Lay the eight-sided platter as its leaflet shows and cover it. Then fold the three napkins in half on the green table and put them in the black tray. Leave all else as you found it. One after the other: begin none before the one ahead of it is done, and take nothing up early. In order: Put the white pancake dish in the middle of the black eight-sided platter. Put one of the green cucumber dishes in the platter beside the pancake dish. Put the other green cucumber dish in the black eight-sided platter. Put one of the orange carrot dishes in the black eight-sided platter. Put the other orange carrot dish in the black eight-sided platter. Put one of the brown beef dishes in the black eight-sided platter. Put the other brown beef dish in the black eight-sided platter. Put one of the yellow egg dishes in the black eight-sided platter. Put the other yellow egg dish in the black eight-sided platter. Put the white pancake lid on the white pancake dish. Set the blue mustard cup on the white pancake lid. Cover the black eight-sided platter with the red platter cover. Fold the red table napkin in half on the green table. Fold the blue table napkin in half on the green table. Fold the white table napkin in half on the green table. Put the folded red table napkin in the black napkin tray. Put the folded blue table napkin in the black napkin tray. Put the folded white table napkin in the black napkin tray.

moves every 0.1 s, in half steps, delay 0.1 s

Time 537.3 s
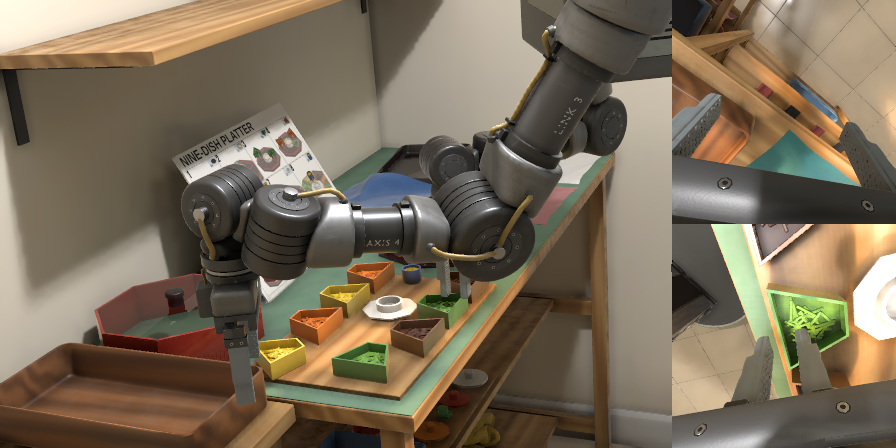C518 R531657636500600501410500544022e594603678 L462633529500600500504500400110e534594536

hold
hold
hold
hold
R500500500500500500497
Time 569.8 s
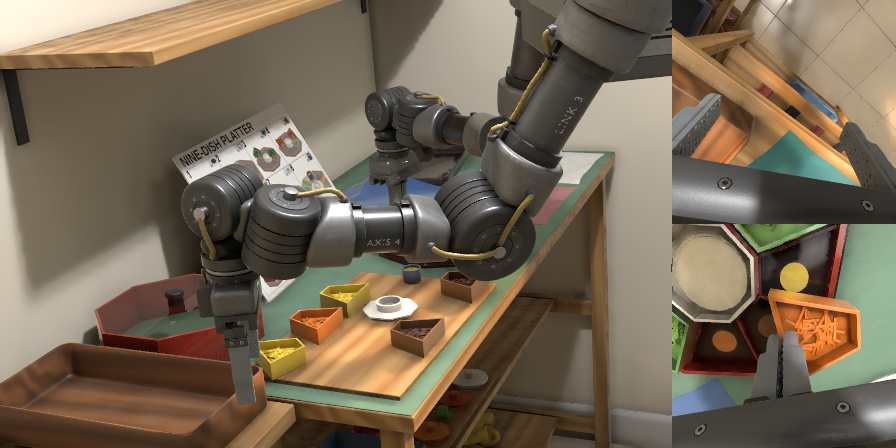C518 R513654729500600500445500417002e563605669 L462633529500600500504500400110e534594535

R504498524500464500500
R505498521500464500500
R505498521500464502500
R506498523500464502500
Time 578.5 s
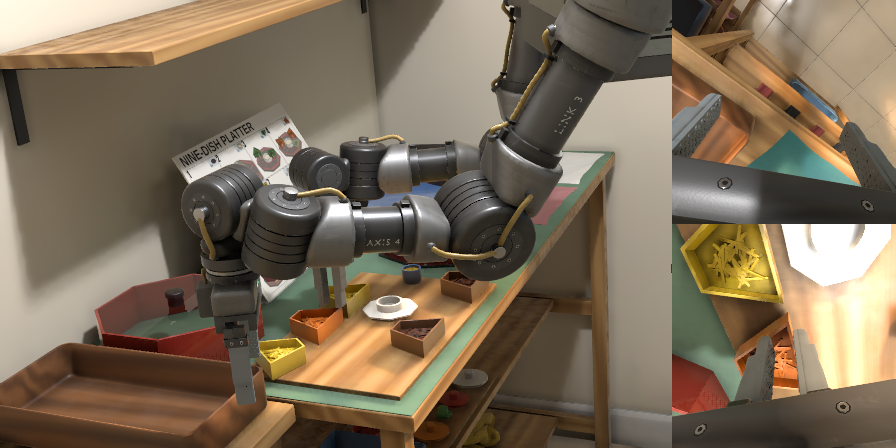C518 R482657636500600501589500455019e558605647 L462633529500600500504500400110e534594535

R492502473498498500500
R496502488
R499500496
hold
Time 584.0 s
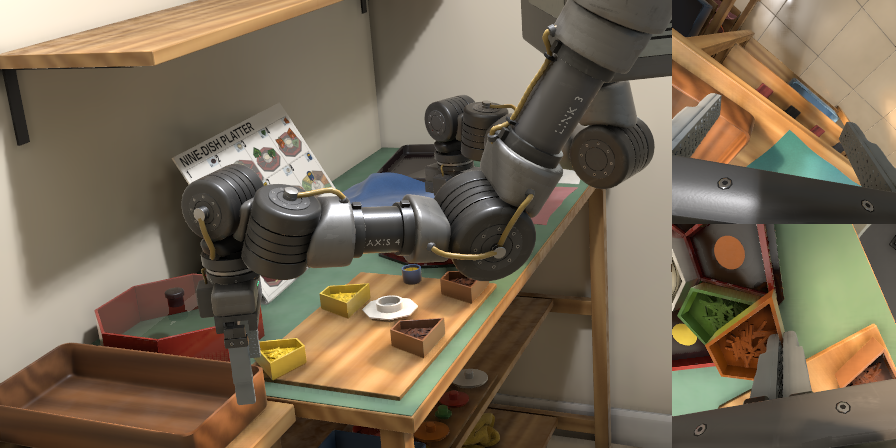C518 R540654696500600500568500427002e595605640 L462633529500600500504500400110e534594535

R553500559500510500500e490504514
R542502548502508498500e490504512
R529502532e489502508
R517506518500504500500e492500503
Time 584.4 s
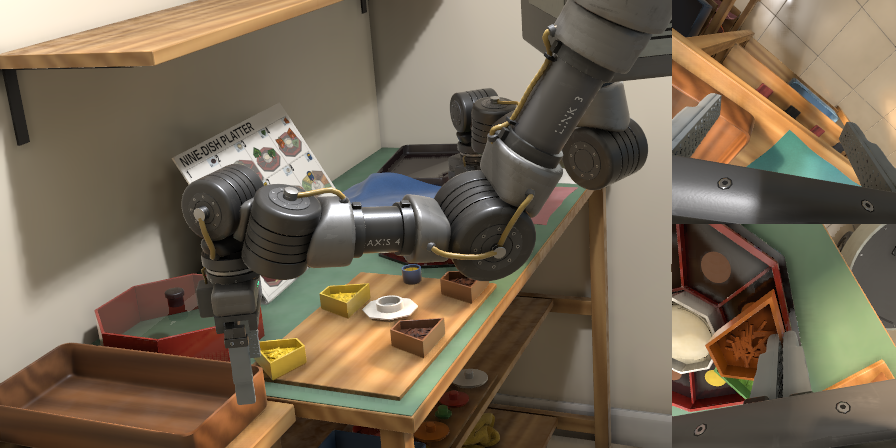C518 R550654706499600500564500423002e592605642 L462633529500600500504500400110e534594535

R507510507500502500500e494500499
R500514500e495502497
R500514498e495502495
R498510498e493500495
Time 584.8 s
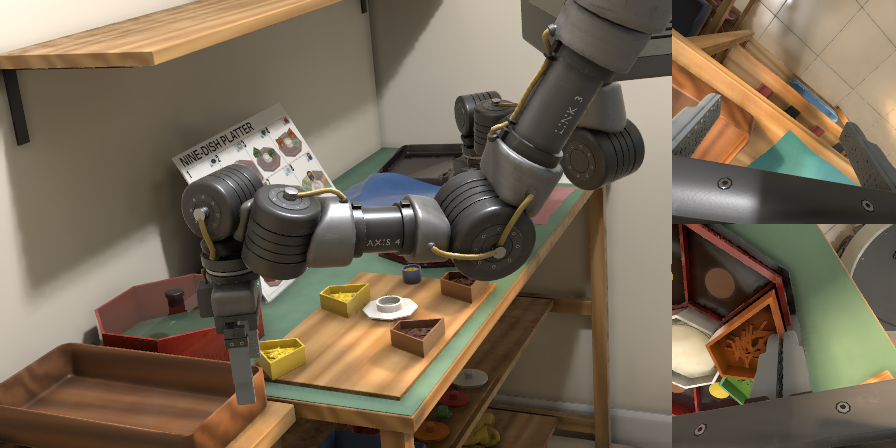C518 R552656708500600500562500422002e591606642 L462633529500600500504500400110e534594535

R498506500e496500499
Re498500500
hold
hold
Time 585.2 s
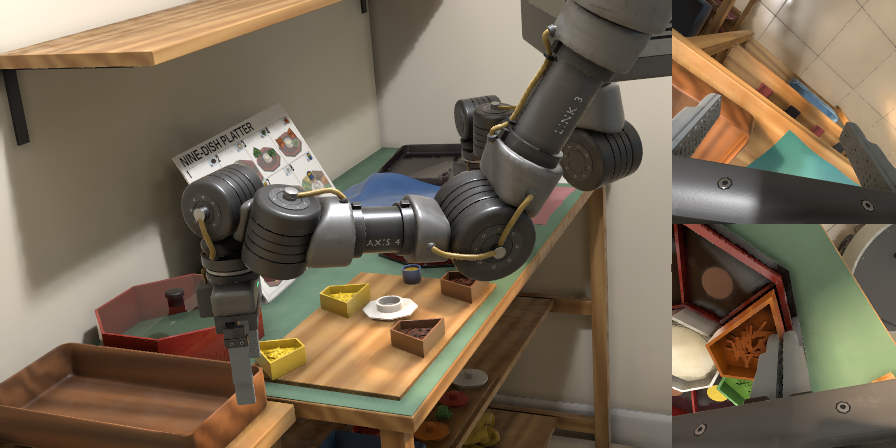C518 R552658708500600500562500422002e590606642 L462633529500600500504500400110e534594535

R502500500
R502502500
R502504498
R500506498
R500510498
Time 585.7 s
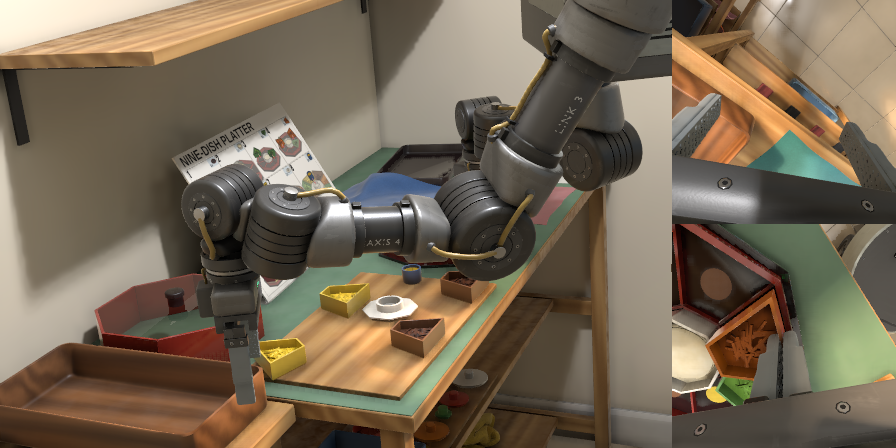C518 R552658708500600500562500422002e590606641 L462633529500600500504500400110e534594535

R500510500
R500512500
R500510500
R500510500e498500502
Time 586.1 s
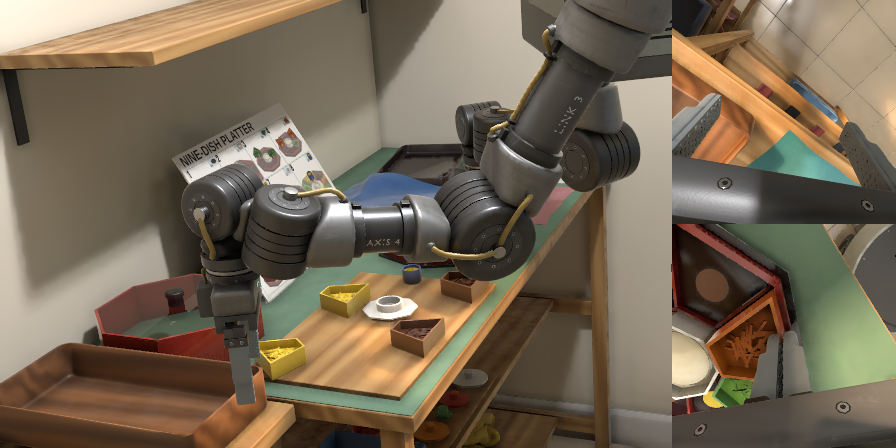C518 R552661708500600500562500422002e589606641 L462633529500600500504500400110e534594535

R500510500e501500504
R500508500e501500504
R500506500e498500500
R500504500500502500500e498500500
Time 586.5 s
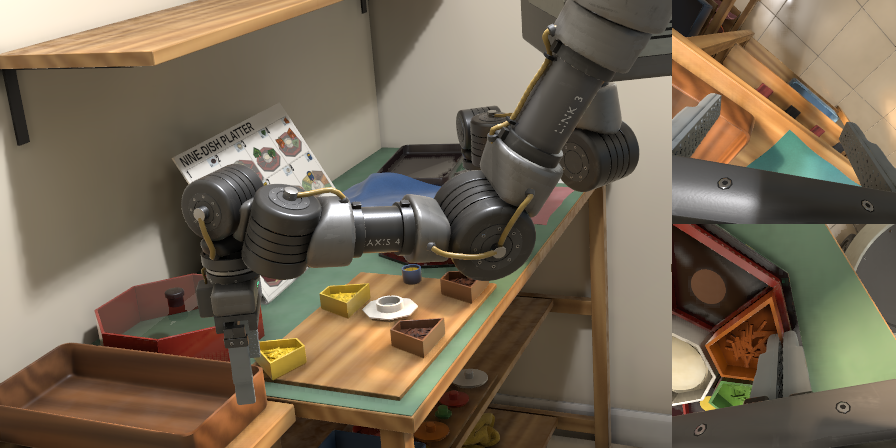C518 R552662708500600500562500422002e589606641 L462633529500600500504500400110e534594535

R500504500e496500499
Re498500498
R500500500
hold
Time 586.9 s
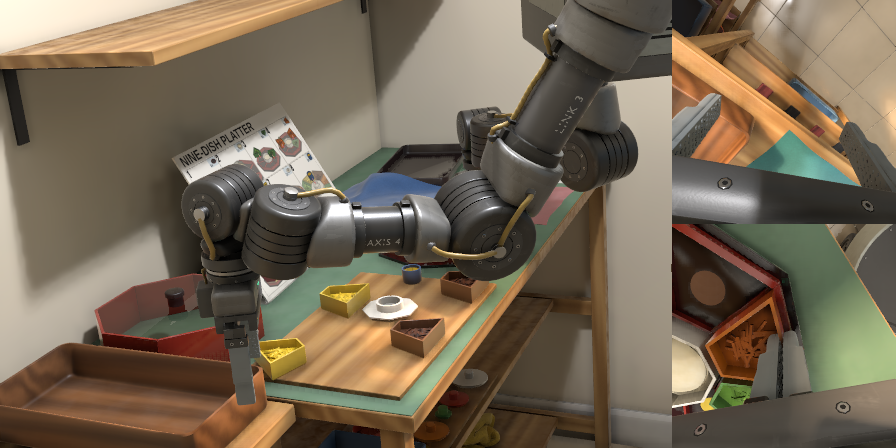C518 R552663708500600500562500421002e588606641 L462633529500600500504500400110e534594535

hold
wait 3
R500500500500500500517
hold
hold
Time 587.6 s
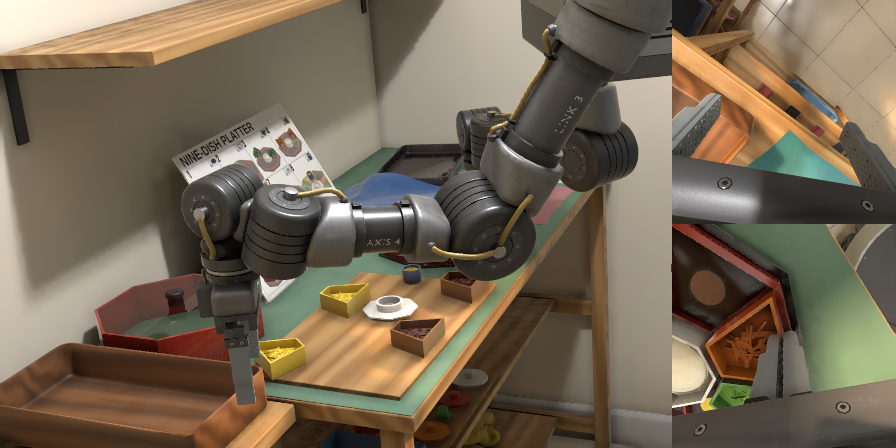C518 R552663708500600500562500421002e588606641 L462633529500600500504500400110e534594535

hold
hold
hold
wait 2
R500496500
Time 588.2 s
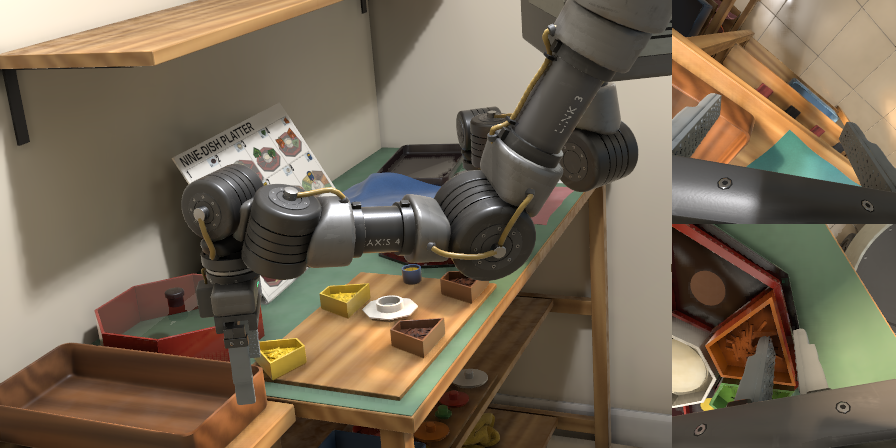C518 R552663708500600500562500421019e588606641 L462633529500600500504500400110e534594535

R500490498
R501482496500498500500
R500476488500496500500
R496476470500492500500e536494499
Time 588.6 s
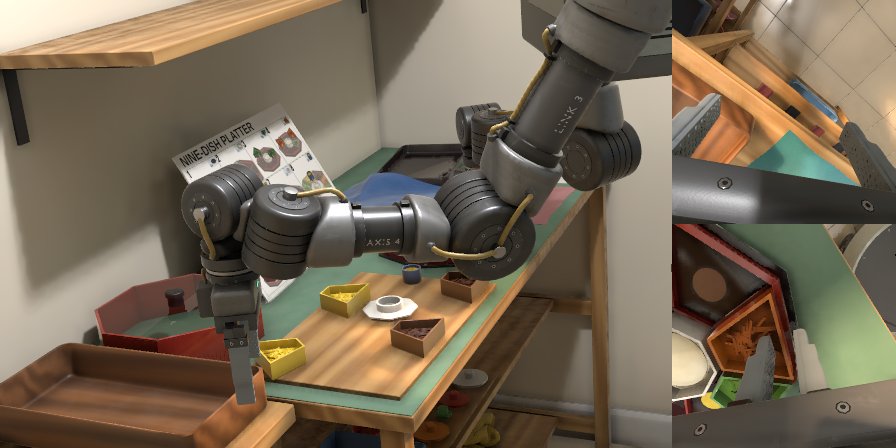C518 R552661708500600500562500422019e590606641 L462633529500600500504500400110e534594535

R490480447500486500500e554490498
R487488423500480500500e571484500
R482494406500476502500e578478505
R480498396500472502500e574476507
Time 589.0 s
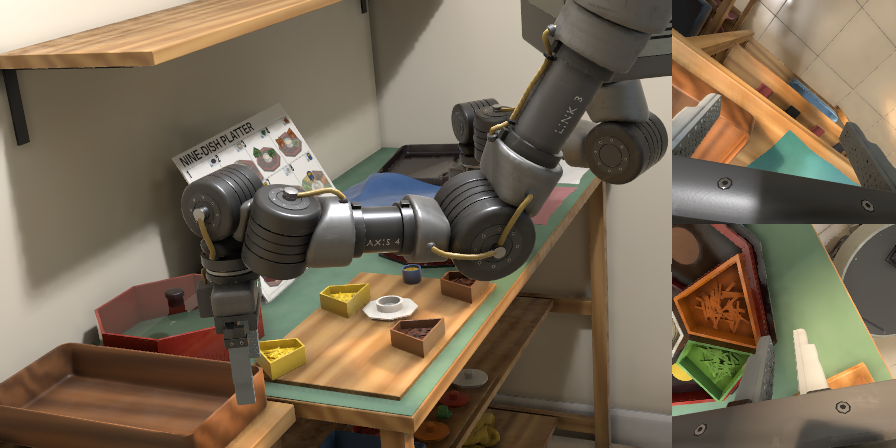C518 R550657695500600500571500429019e600603641 L462633529500600500504500400110e534594535

R480500392498470500500
R480502392498470500500
R478500392498472500500
R480500406500476500500
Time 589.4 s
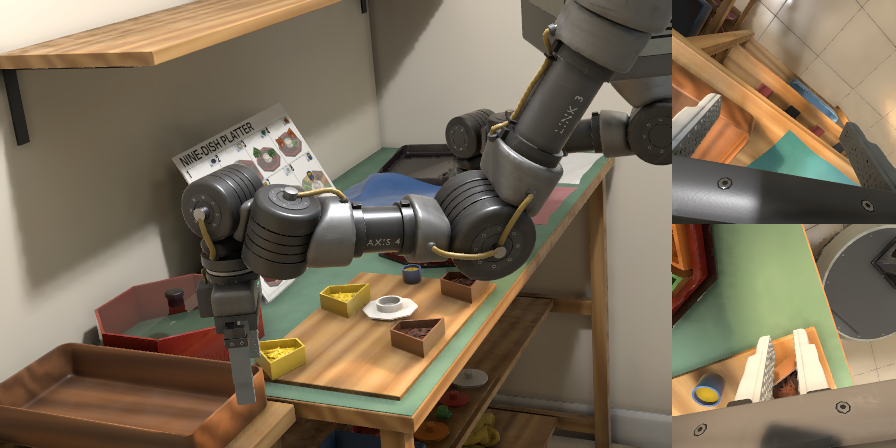C518 R546657674500600500583500445019e615599645 L462633529500600500504500400110e534594535

R484500421500480500500
R488502449498486502500
R491502469498490502500
R496502484498496500500
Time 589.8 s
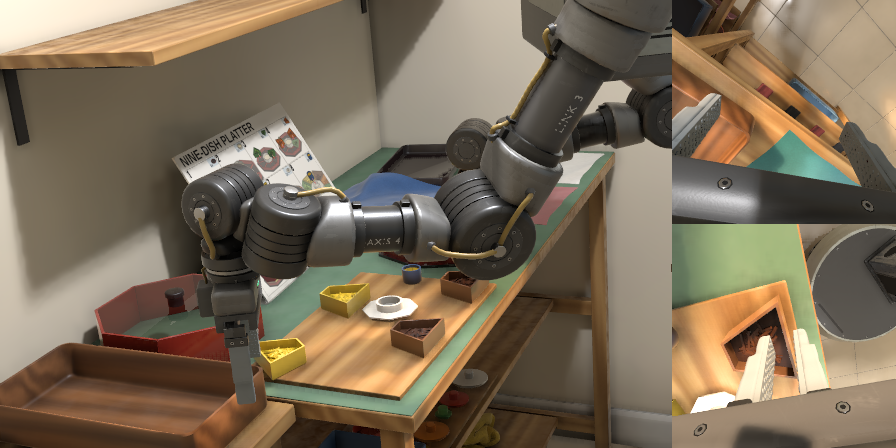C518 R543657660500600501590501456019e620596659 L462633529500600500504500400110e534594535

hold
hold
hold
hold
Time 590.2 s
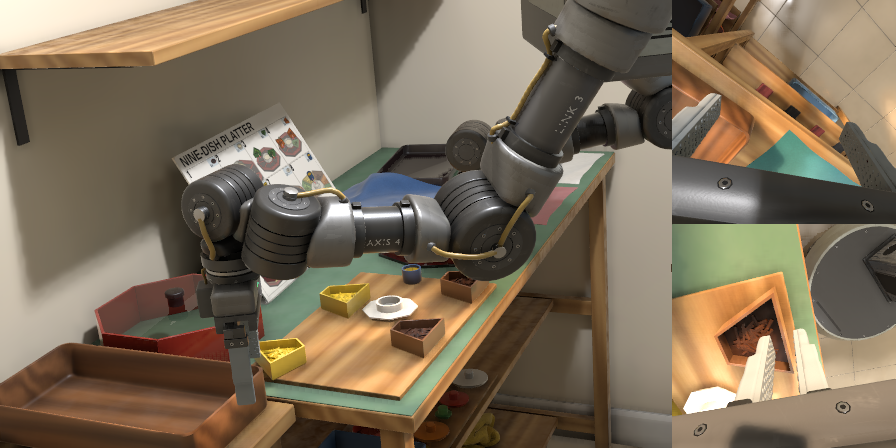C518 R543657658500600500590500457019e619597659 L462633529500600500504500400110e534594535

hold
hold
R498502498
R498506498
R498510498
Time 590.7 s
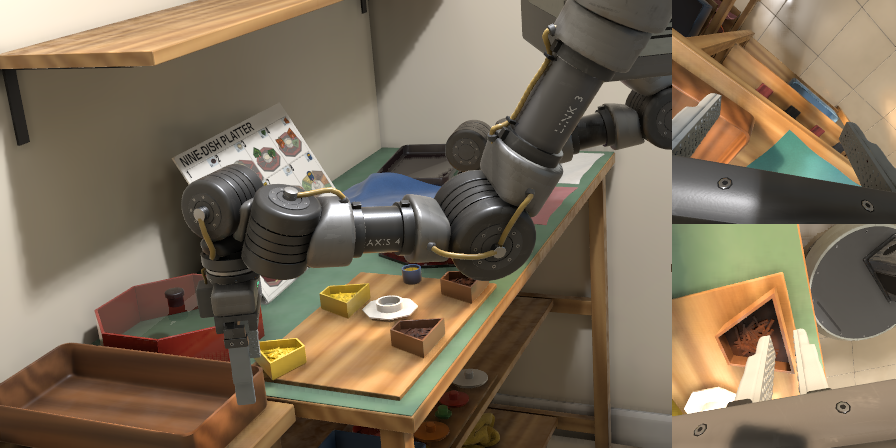C518 R543658658500600500590500457019e619597659 L462633529500600500504500400110e534594535

R500510498
R500510498
R500512498
R500512500
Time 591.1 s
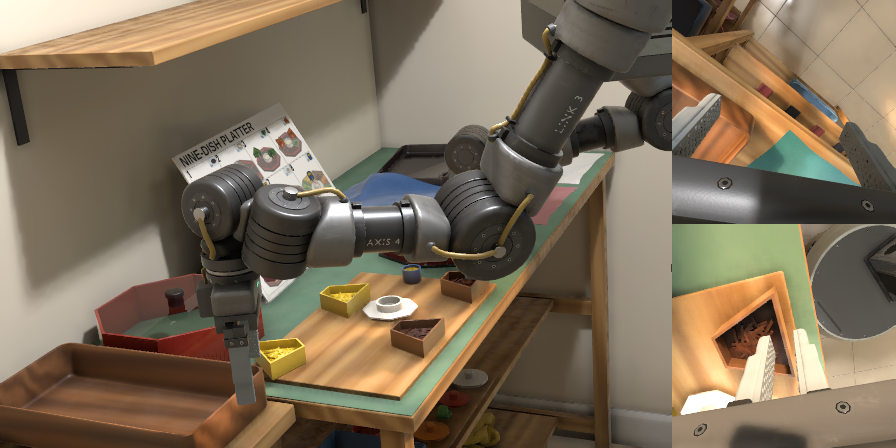C518 R543659658500600500590500457019e619597657 L462633529500600500504500400110e534594535

R500510500
R500508500
hold
R500502500
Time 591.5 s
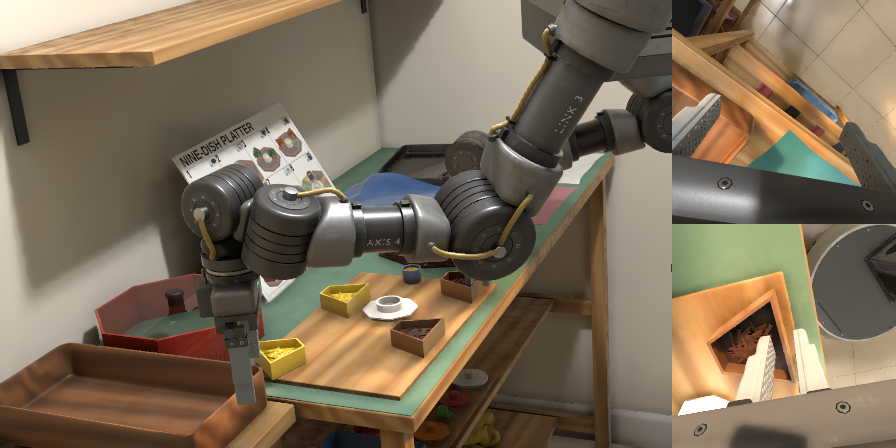C518 R543662658500600500590500457019e619597655 L462633529500600500504500400110e534594535

hold
hold
R500500500500500500481
hold
hold
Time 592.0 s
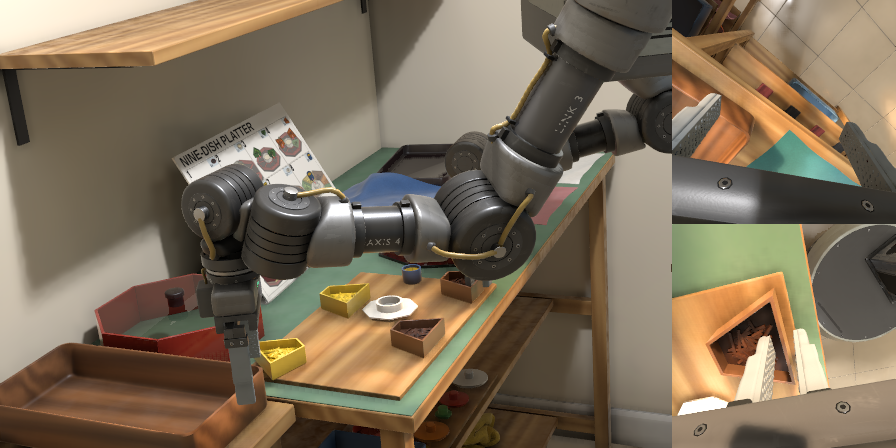C518 R543662658500600500590500457017e619597655 L462633529500600500504500400110e534594535

hold
hold
hold
R500496500
R500492500
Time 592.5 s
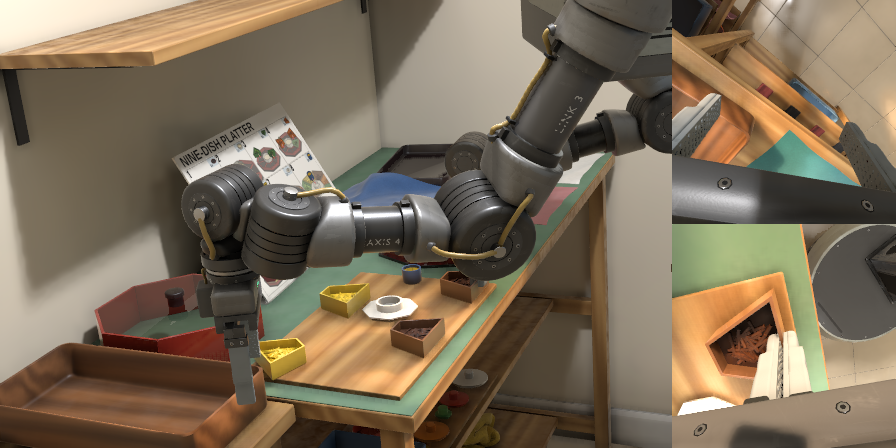C518 R543662658500600500590500457002e618597655 L462633529500600500504500400110e534594535

R500486500
R500480500
R500474502
R503472508
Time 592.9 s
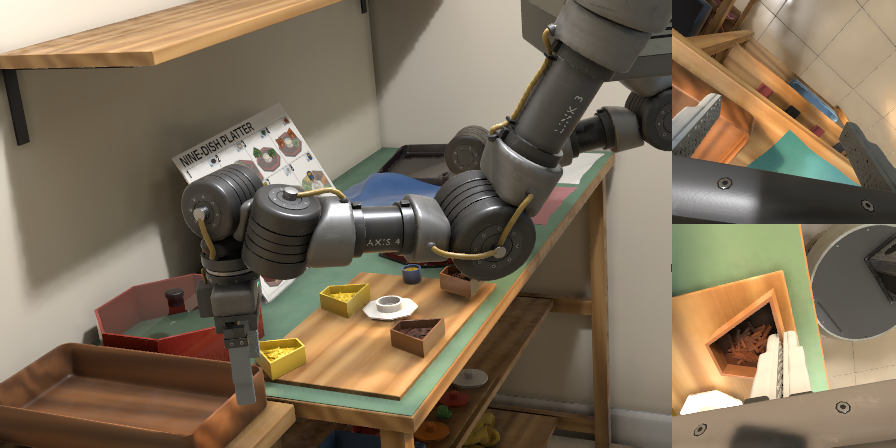C518 R542659658500600500590500457002e619597657 L462633529500600500504500400110e534594535

R507476521500498500500
R512480537500494500500e508498483
R514488556500492500500
R519494572500490500500
